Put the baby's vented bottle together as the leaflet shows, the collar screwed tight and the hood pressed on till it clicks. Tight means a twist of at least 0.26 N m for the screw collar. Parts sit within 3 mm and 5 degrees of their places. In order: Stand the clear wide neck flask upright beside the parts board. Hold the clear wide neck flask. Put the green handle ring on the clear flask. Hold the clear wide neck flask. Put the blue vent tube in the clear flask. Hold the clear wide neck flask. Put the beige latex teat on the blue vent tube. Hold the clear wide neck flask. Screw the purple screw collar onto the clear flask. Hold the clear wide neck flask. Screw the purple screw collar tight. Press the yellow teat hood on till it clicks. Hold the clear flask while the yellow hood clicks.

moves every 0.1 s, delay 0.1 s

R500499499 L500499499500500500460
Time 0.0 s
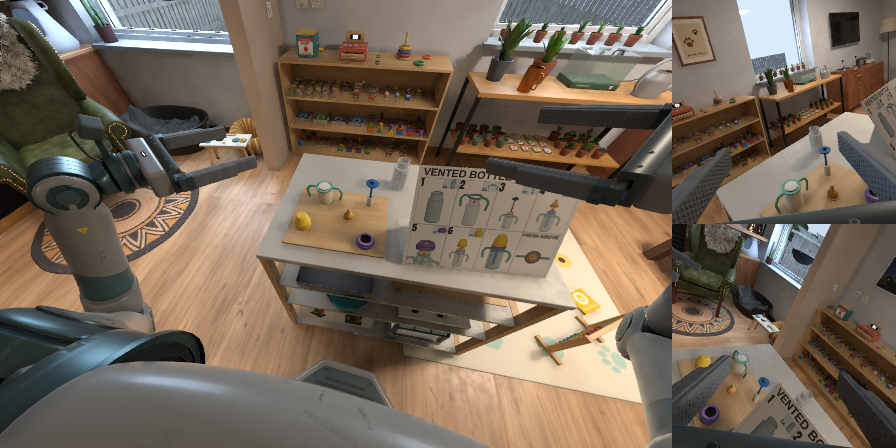C551 R573551330446532578574473562128e641607267 L449570356573516567567505426128e384636279

L503500504500500500460
L508503512499499501460
L516507525497498502474
L524511539495498503500
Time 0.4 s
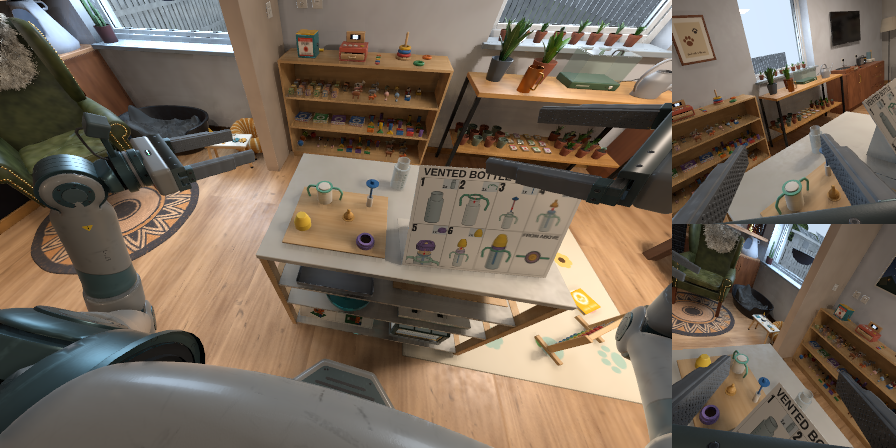C551 R573551330446532578574473562128e641607267 L451571358572517567568504426073e384636280

L531514548494497504500
L535515553494497505500
L539516552494497505500e527490548
R500499498 L543516550494496505500e534491549
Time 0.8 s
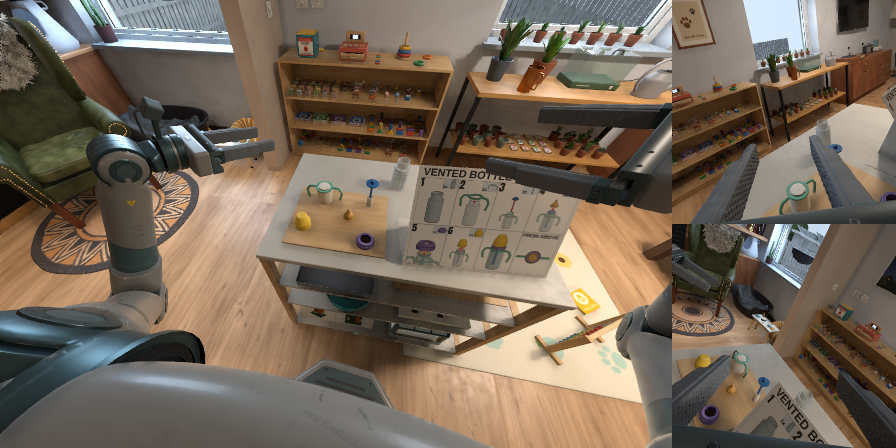C551 R573551330446532578574473562128e641607267 L460576374570524568569502428062e388633292

L547517546493496506500e540492548
L552516541493496506500
L556516535492496506500
L560517529492496506500
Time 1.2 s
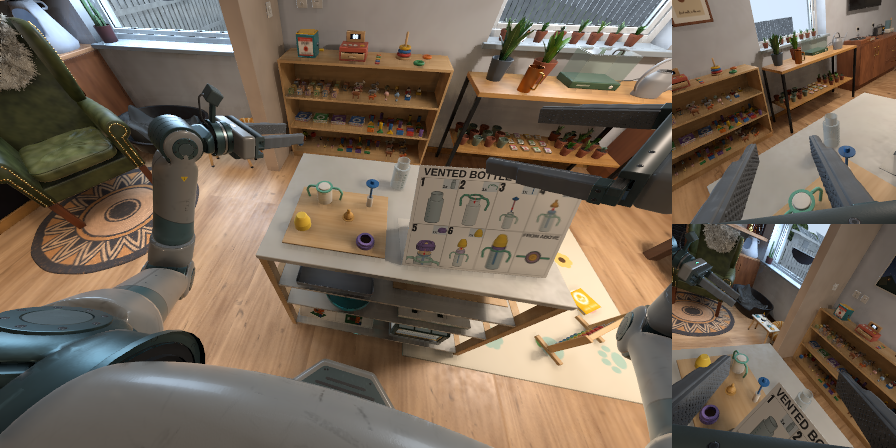C551 R573551330446532578574473562128e641607267 L477582390565535568572501431062e403630310

L562518521491495507500
L564519512491495507500
L565519506490495507500
L565519504490495507500e565491527
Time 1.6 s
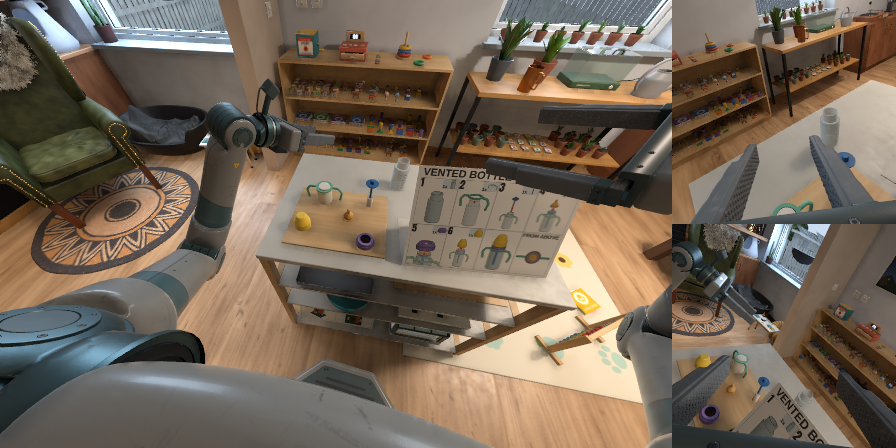C551 R573551330446532578574473562128e641607266 L495588396559545567575500434062e415627319

L564519508490494508500
L563519514490495508500e554479527
L560518521490495508500e543469529
L558517526490495507500e534461531
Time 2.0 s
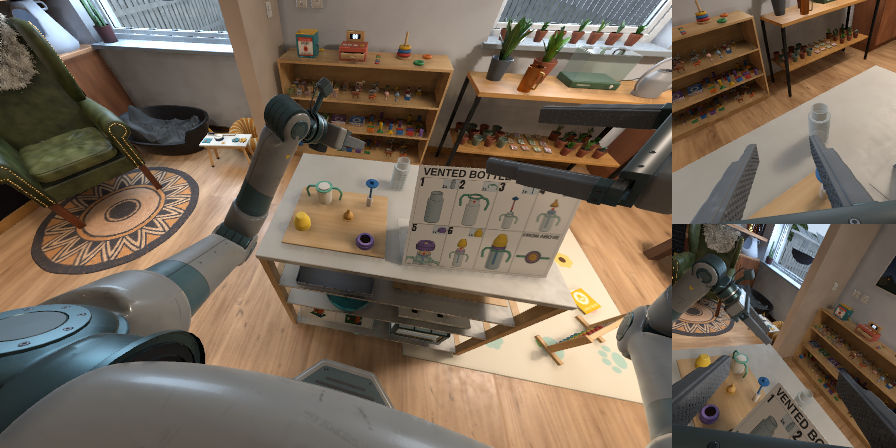C551 R573551330446532578574473562128e640607267 L518595401550559564579499439062e438621331

L556517529491495507500e536460529
L556517530491495507500e538455529
L557516530491495507500e540451527
L557515529490495507500e546448524
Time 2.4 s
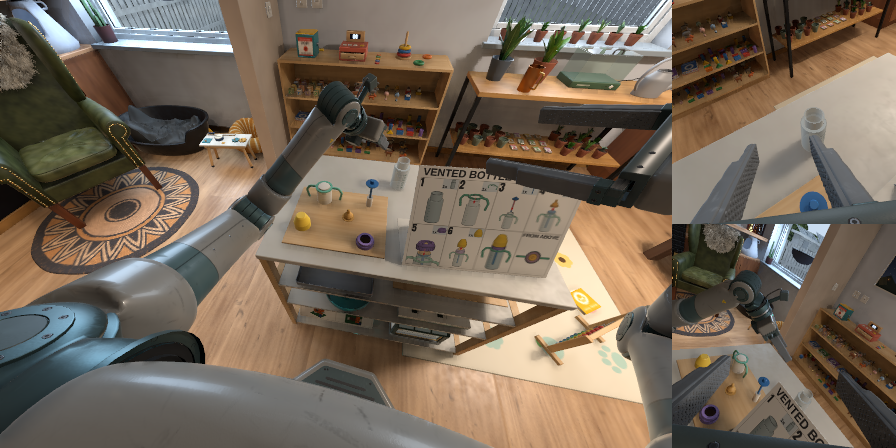C551 R573551330446532578574473562128e640607266 L534601409542568560582499443062e446611338

L557515528490495506500e550446520
L556514528490495506500e558445514
L553519526491496506500e557447508
L546526523492496505500e555455502
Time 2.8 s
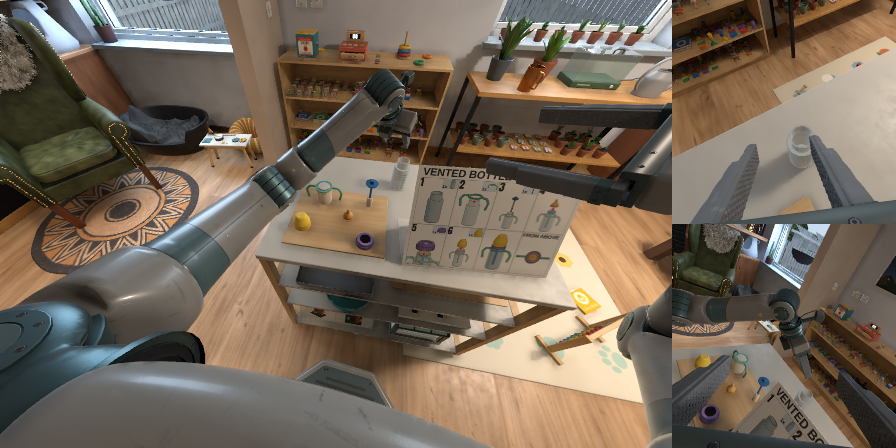C551 R572551329446532578574473562128e640607266 L553606419533578554585500448062e462594345

L533531516494497504500
L518531510
L507524504
L501514501
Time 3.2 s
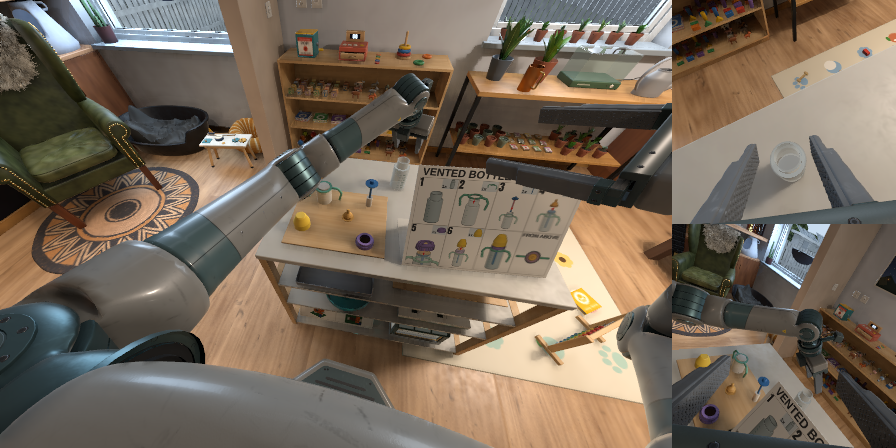C551 R572551329446532578574473562128e640607266 L564616424527583549587501451062e476583345

hold
hold
L499500499
hold
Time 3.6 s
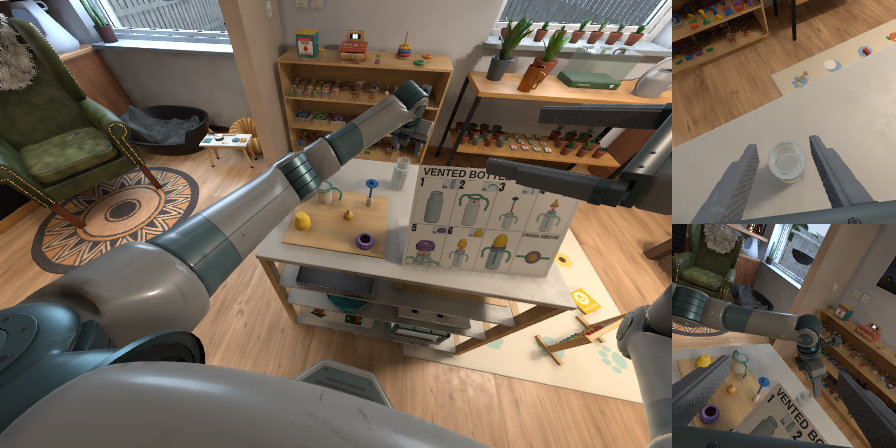C551 R572551329446532578574473562128e640607266 L564618424528582549587500451062e477584344

hold
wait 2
L497498498
hold
hold
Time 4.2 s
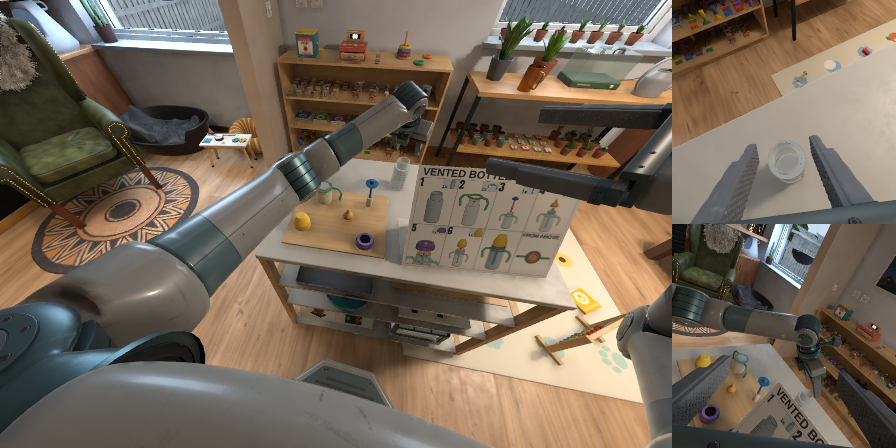C551 R572551329446532578574473562128e640607266 L564618424528582549587500451062e477584344

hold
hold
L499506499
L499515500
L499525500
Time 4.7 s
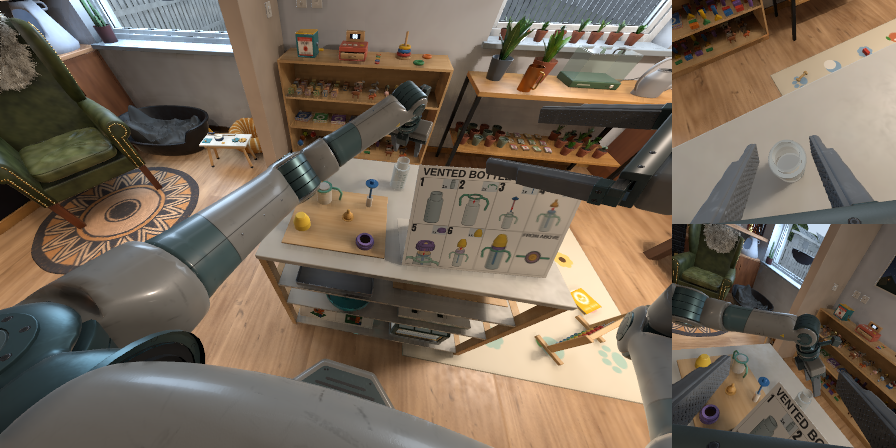C551 R572551329446532578574473562128e640607266 L564619424528582549587500451062e477585344

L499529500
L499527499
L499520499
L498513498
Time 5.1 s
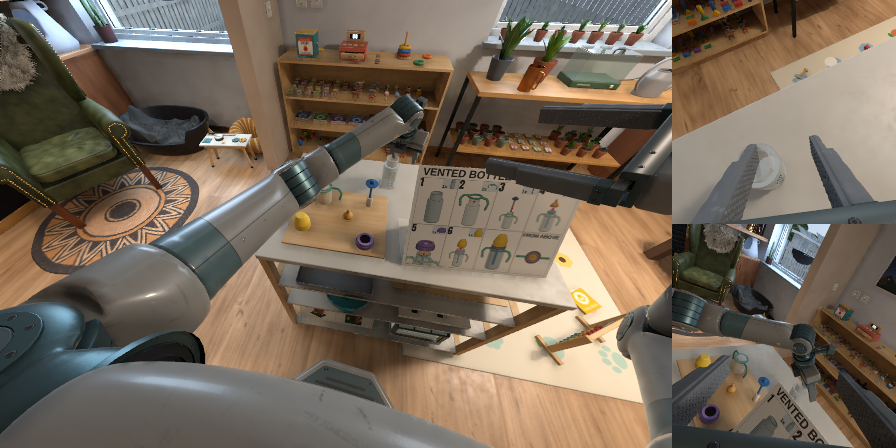C551 R572551329446532578574473562128e640607266 L564627424528582549587500451062e477589343

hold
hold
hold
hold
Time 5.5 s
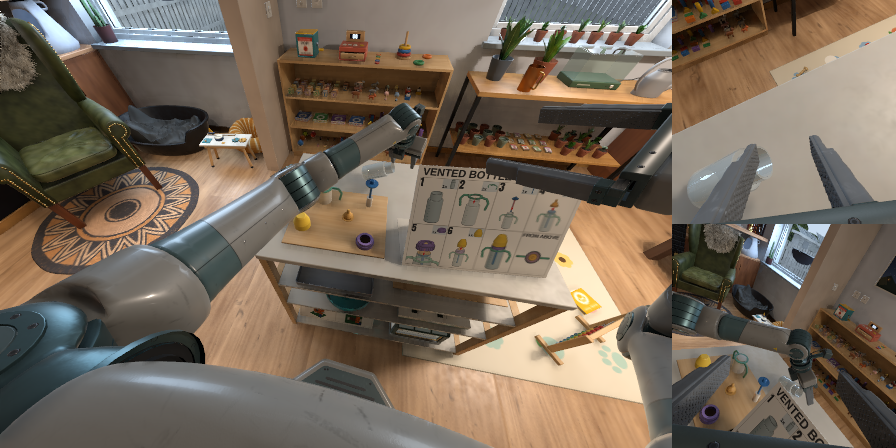C551 R572551329446532578574473562128e640607266 L564631424528582549587500451062e476590342

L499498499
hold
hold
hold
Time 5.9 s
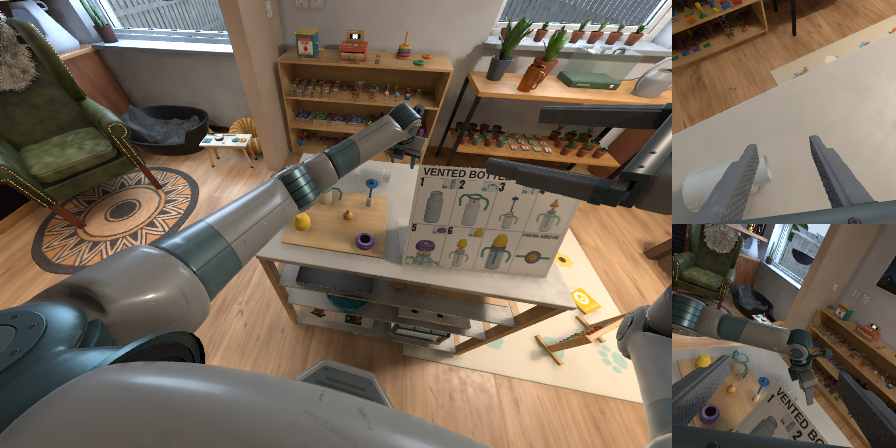C551 R572551329446532578574473562128e640607266 L564631424528582549587500451062e476591342

L499492499
L499484499
L499475499
L499469499
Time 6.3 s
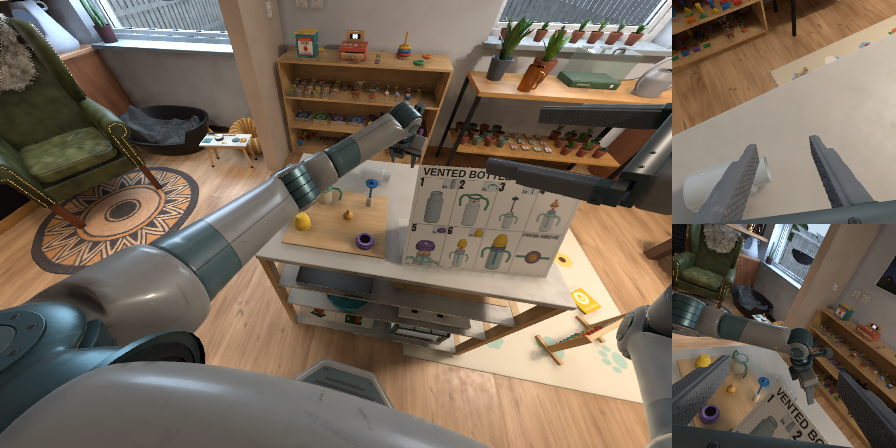C551 R572551329446532578574473562128e640607266 L564628424528582549587500451062e476589343

L499470499
L499474499
L498483499
hold
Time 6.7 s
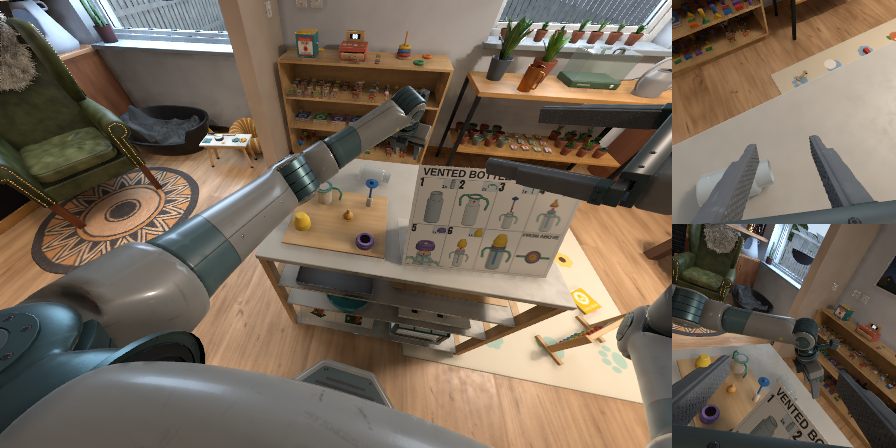C551 R572551329446532578574473562128e640607266 L564619424528582549587500451062e476584344

hold
hold
L499498499
hold
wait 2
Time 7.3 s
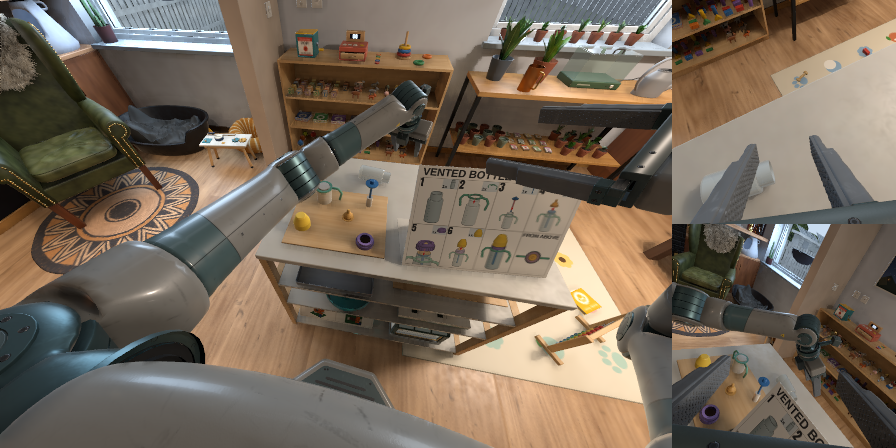C551 R572551329446532578574473562128e640607266 L564618424528582549587500451062e476584345

B503502500
B513506500
B525512500
B535517500
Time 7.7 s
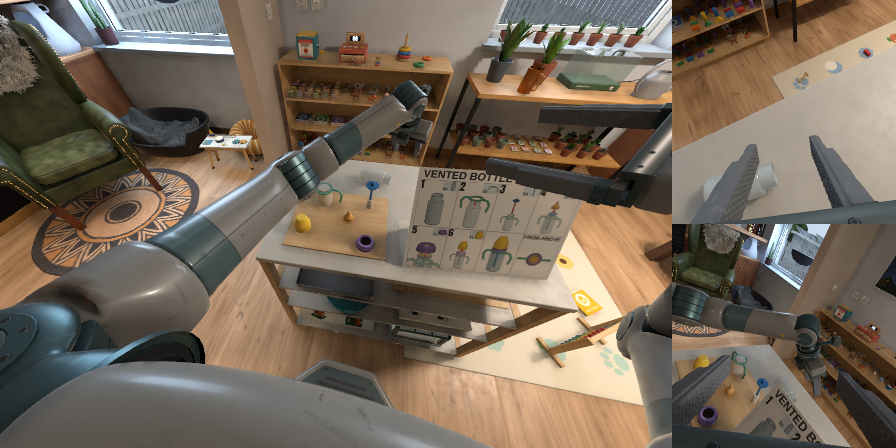C551 R572551330446531578574473562128e640607267 L564617425528582550587501451062e476584345

B540520500
B540520500
B534518500
B524512500
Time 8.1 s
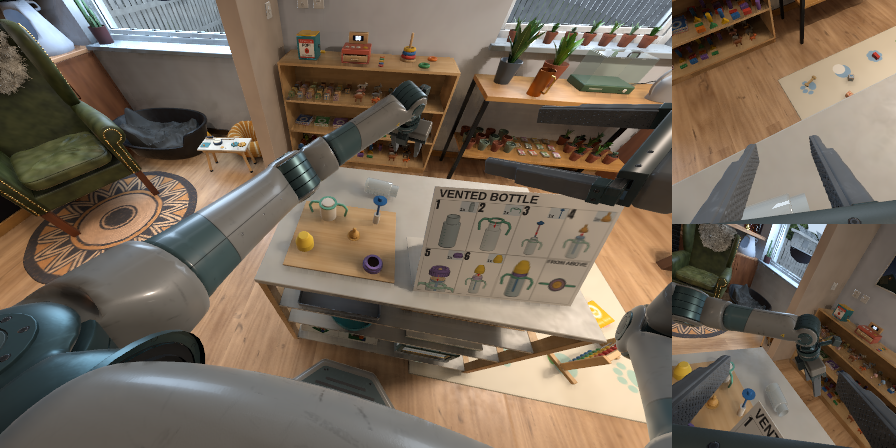C551 R572551329446532578574474562128e641607263 L564619424528583549587500451062e477584341

B511506500
hold
hold
hold
